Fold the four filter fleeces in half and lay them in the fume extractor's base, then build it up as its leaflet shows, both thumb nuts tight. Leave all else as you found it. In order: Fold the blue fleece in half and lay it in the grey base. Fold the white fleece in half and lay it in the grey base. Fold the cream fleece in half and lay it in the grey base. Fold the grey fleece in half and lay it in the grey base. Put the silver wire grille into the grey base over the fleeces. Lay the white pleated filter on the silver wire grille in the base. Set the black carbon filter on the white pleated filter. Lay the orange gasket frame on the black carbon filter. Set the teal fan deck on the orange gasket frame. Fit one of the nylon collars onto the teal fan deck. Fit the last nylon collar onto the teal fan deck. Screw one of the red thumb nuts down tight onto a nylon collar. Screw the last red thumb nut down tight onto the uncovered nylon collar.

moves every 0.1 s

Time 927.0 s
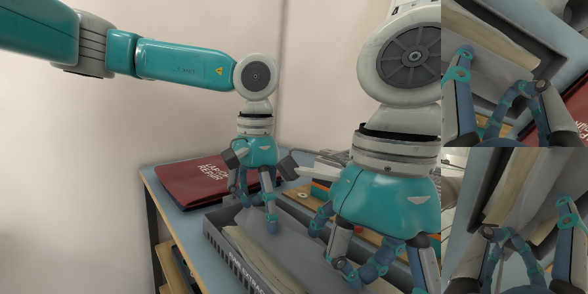C515 R537550295500600500597500524000t500490621i575500622m500503618r467500623e588494244 L514549335501600500403500476000t500509621i575500622m500497619r464500623e443483345 E539515

R496503497 L495503497
R495503497 L495503497
R495502497 L496502497
R496502497 L496502497
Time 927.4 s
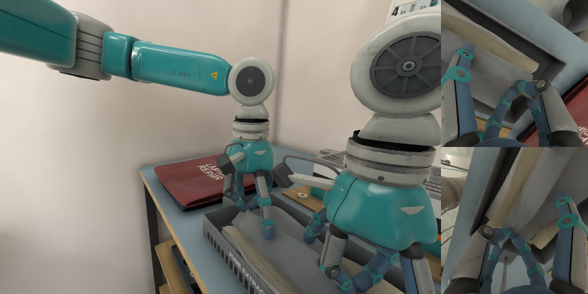C515 R535552294500600500597500524000t500490621i575500622m500503618r467500623e588495244 L512551335500600500403500476000t500509621i575500622m500497619r464500623e442484345 E539515

R496503497 L496502497
R496503498 L496503497
R496502498 L496503497
R496502497 L496502497
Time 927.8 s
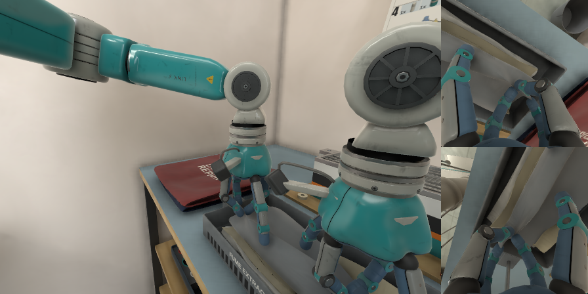C515 R533554293500600500597500524000t500490621i575500622m500503618r467500623e587496244 L511553334500600500403500476000t500509621i575500622m500497619r464500623e440485345 E539515

R496503497 L496502497
R496503497 L495503497
R496502498 L496502498
L498500499
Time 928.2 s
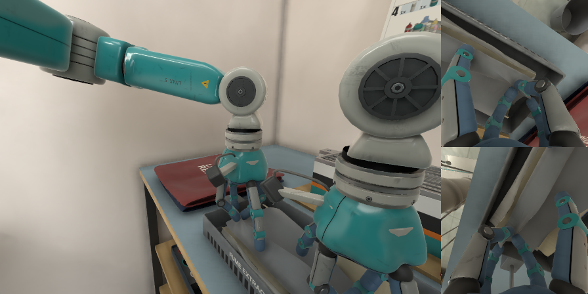C515 R532555292500600500597500524000t500490621i575500622m500503618r467500623e586497245 L509554333500600500403500476000t500509621i575500622m500497619r464500623e439485345 E539515

R499499499
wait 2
Lt500503499m500497501
Lt500513502m500492503
Lt500513502
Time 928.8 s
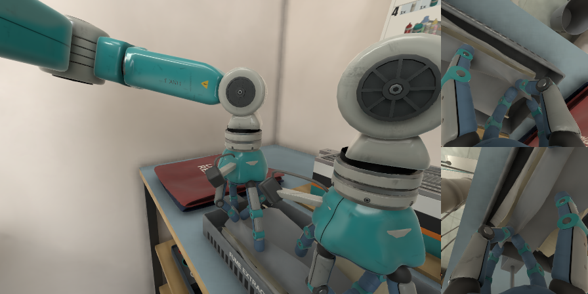C515 R532556292500600500597500524000t500490621i575500622m500503618r467500623e586497245 L509554333500600500403500476002t500512621i575500622m500496619r464500623e439485345 E539515

Lt500513502m500491503
Lm500491502
Lm500491502
hold
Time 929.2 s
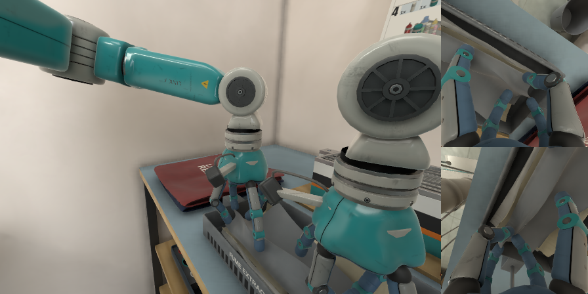C515 R532556292500600500597500524000t500490621i575500622m500503618r467500623e586497245 L509554333500600500403500476026t500525623i575500622m500485622r464500623e439485345 E539515

hold
hold
hold
Rt500491500m500509503
Rt500487501
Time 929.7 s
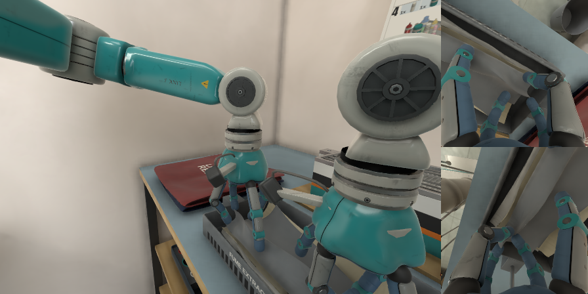C515 R532556292500600500597500524000t500490621i575500622m500503618r467500623e586497245 L509554333500600500403500476030t500525623i575500622m500482623r464500623e439485345 E539515

Rt500487502
Rt500490502m500510503
Rt500495501m500509503
hold
